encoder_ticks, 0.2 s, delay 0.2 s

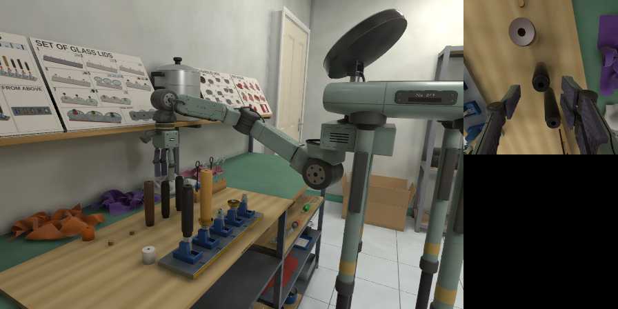R joints 14 115 -83 82 -66 100 -1, 690 280 172, 0 0 -100, 95 -30 0, 56. Torso joints 619. Base. Camera 51 986 427, 47 -86 -19, -87 -48 3
2205,3353,1106,2978,1297,3187,2037,56,619,0,0,2048

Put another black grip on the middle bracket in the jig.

2199,3350,1103,2976,1291,3181,2037,56,619,0,0,2048
